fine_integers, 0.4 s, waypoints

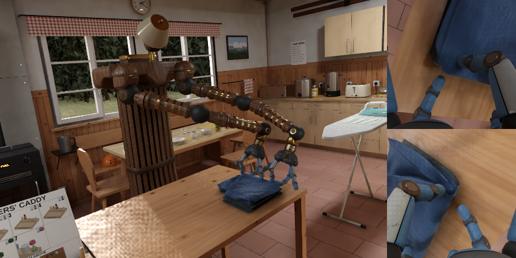R 611 168 860, -21 -44 -88, 39 78 -48, 40, tips 0 -30 179, 146 0 157, 0 30 179, -146 0 157. L 823 143 860, -21 -43 -88, -39 -79 48, 41, tips 0 30 179, 144 0 160, 0 -31 179, -146 0 158. Base. Camera 1536 -1174 1481, -69 69 -20, 72 69 -10
61091,16806,86005,-6689,-28614,7396,4019,0,-2987,17931,14583,13,15749,-15,2992,17861,-14634,-27,15724,82257,14284,85983,25764,-6003,-1555,4134,0,3002,17910,14383,24,15957,20,-3092,17943,-14563,-15,15757,0,0,0

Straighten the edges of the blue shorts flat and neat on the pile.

61236,17282,87609,-6790,-29101,6117,4046,0,-2981,17934,14551,14,15866,-13,3021,17931,-14624,-30,15733,82316,15002,87630,26613,-6195,-1330,4017,0,3031,17909,14703,24,15631,18,-3055,17940,-14572,-16,15748,12,3,6
